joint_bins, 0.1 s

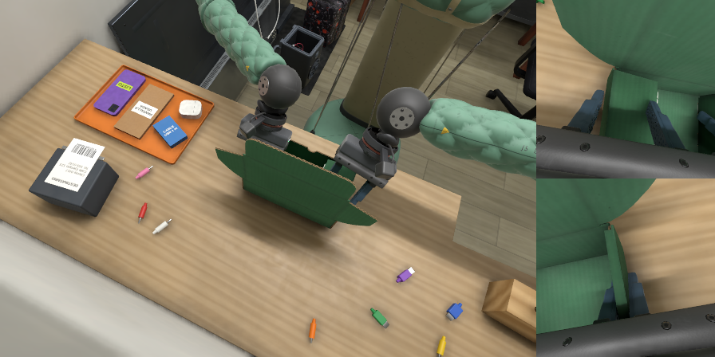R joints 35 42 -52 118 29 -83 50, 736 -167 23, 53 5 -85, 12 -99 2, 9. L joints 78 37 -99 120 39 -74 96, 715 35 85, 55 -10 -83, 3 -99 13, 59. Torso joints 738. Base. Camera 1015 1 677, -38 -17 -91, -52 85 6

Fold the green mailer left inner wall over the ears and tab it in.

128 128 128 128 128 128 128 17 129 124 124 126 128 121 132 131 129 128 128 128
